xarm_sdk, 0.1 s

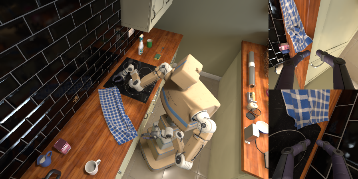R 419 -591 980, 73 -13 -67, 66 -12 74, 15, tips 0 -16 146, 0 16 147. L 350 80 924, 74 -35 -57, -52 24 -82, 15, tips 0 16 146, 0 -16 146. Camera 625 515 2165, -24 -60 -77, -94 34 3
right.set_servo_cartesian([419.1, -591.2, 980.4, 132.1, -0.3, 79.8])
right.set_gripper_position(98)
right.move_thumb(0.0, -15.7, 146.3)
right.move_index(0.0, 15.5, 146.6)
left.set_servo_cartesian([349.9, 80.0, 924.4, -124.9, -0.3, -114.9])
left.set_gripper_position(102)
left.move_thumb(0.0, 16.0, 145.9)
left.move_index(0.0, -15.8, 146.4)

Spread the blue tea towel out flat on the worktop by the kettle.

right.set_servo_cartesian([418.9, -591.2, 980.6, 132.1, -0.3, 79.8])
right.set_gripper_position(101)
right.move_index(0.0, 15.4, 146.5)
left.set_servo_cartesian([349.5, 80.2, 924.7, -124.8, -0.3, -115.0])
left.set_gripper_position(108)
left.move_thumb(0.0, 18.0, 146.0)
left.move_index(0.0, -17.6, 146.4)
